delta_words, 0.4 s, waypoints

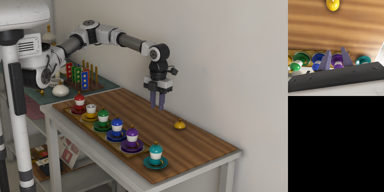R 59 639 1507, -1 100 0, 78 1 -62, 30. Base. Camera 1555, 0 37 93, 100 -1 0

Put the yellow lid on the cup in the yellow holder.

R right 75 down 16 away 69 tipright 1 B501500500
